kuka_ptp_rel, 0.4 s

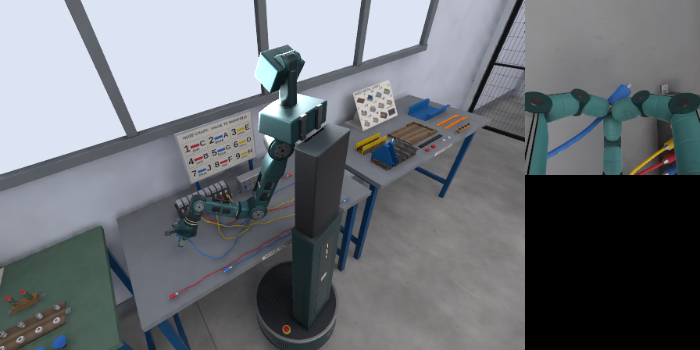R joints -55 15 105 16 -86 92, 385 391 80, 60 16 -78, 60 -74 31, 5, tips 0 -13 137, 8 4 133, -9 5 138. Torso joints 717. Base. Camera -491 653 1030, 57 -55 -62, -73 -68 -8

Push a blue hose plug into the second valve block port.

PTP_REL {A1 1.48, A2 -3.30, A3 3.97, A4 -9.28, A5 2.57, A6 11.35}
GRIP(0.0)
